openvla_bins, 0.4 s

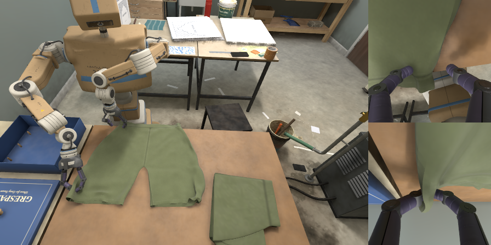R -466 289 776, 11 99 8, 99 -12 9, 0, tips 0 -8 144, 0 8 143. L -376 15 1024, -4 65 75, -99 -14 7, 54, tips 0 36 146, 0 -35 146. Base. Camera 1630, 4 -65 -75

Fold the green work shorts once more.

128 128 128 128 128 128 0 128 128 128 128 128 128 127 136 138 128 128 128 108 128 128 128 128 128 128 128 128 128
